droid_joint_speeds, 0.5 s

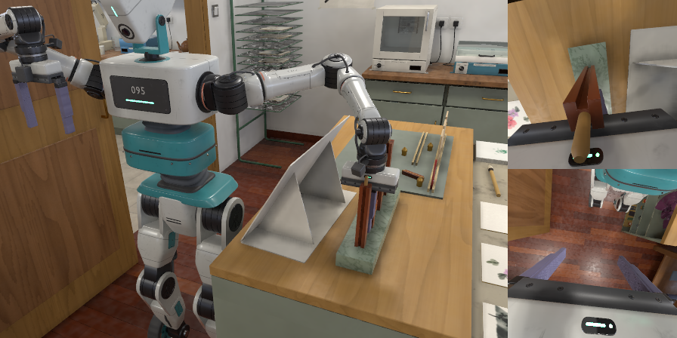R joints 131 38 -96 110 -53 97 -107, 346 -136 328, 0 0 -100, 0 100 0, 128. L joints 76 131 -94 103 -84 74 -31, 107 646 72, 0 0 -100, -2 -100 0, 5. Torso joints 394. Base. Camera 1038 797 663, -81 -40 -42, -43 90 -3

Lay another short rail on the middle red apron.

[0.00, 0.00, 0.00, 0.00, 0.00, 0.00, 0.00, 0.00, 0.00, 0.00, -0.01, 0.00, 0.00, -0.01, 0.00, 0.83, 0.000, 0.000, 0.000, 0.000]
